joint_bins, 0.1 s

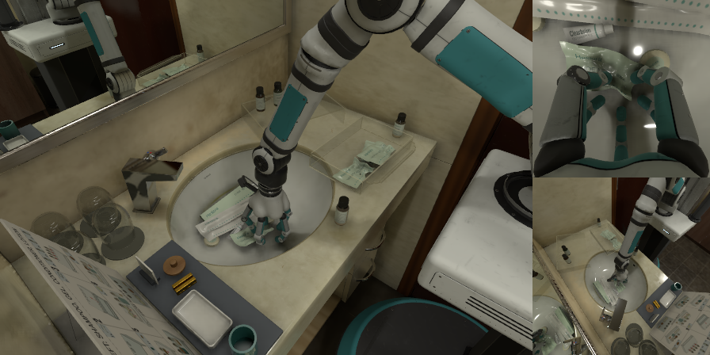R joints -13 53 105 14 21 146, 545 136 681, 1 9 -100, -83 -56 -6, 55, tips 0 -36 147, 34 -11 147, 21 29 147, -21 29 147, -34 -11 147. Torso joints 643. Base. Camera 149 565 1416, 50 -54 -68, -76 -65 -4

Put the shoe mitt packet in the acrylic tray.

128 125 130 127 130 129 89 128 128 128 128 128 128 128 128 128 128 128 128 128 128 128 128 128 128 128
